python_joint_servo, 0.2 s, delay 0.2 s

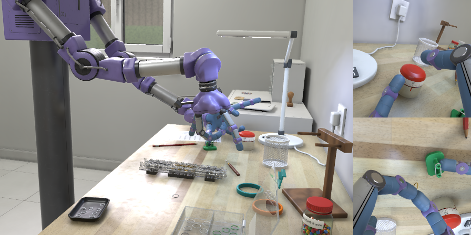R joints 36 -6 60 34 -106 -13, 725 -168 790, 15 10 -98, 63 75 18, 0, tips 0 -3 161, 126 0 173, 1 11 161, -115 0 177. L joints 31 -8 33 132 -51 32, 796 -21 830, 75 -66 6, -35 -31 88, 45, tips 0 32 179, 146 0 158, 0 -32 179, -150 0 153. Camera 840 -1340 1130, -21 95 -22, 98 22 2
right.servo_j([0.634, -0.105, 1.054, 0.599, -1.853, -0.226])
right.gripper.move(0.000)
right.move_thumb(0.000, -0.003, 0.161)
right.move_index(0.126, 0.000, 0.173)
right.move_middle(0.001, 0.011, 0.161)
right.move_ring(-0.115, 0.000, 0.177)
left.servo_j([0.534, -0.142, 0.578, 2.310, -0.897, 0.564])
left.gripper.move(0.045)
left.move_thumb(0.000, 0.032, 0.179)
left.move_index(0.146, 0.000, 0.158)
left.move_middle(0.000, -0.032, 0.179)
left.move_ring(-0.150, 0.000, 0.153)

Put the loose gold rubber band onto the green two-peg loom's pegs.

right.servo_j([0.640, -0.188, 1.055, 0.517, -1.871, -0.015])
right.move_thumb(0.000, 0.003, 0.156)
right.move_index(0.129, 0.000, 0.171)
right.move_middle(0.000, 0.000, 0.152)
right.move_ring(-0.116, 0.000, 0.177)
left.servo_j([0.537, -0.140, 0.560, 2.322, -0.907, 0.494])
left.move_middle(0.000, -0.032, 0.178)
left.move_ring(-0.159, -0.008, 0.141)
